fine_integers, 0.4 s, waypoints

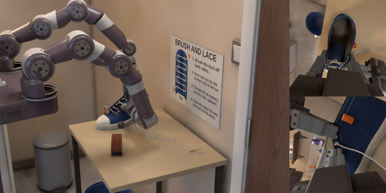R 480 -48 97, 8 99 -10, 53 -12 -84, 1. L 530 -6 131, 0 0 -100, -3 -100 0, 57. Base. Camera -353 -1557 782, 50 80 -35, 85 -53 -1
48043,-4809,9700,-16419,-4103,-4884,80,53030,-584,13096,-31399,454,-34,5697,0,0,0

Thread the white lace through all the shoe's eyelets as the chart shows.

47893,-5659,9611,-16425,-4113,-4888,2,53038,-611,13103,-31386,401,-36,4683,12,17,0
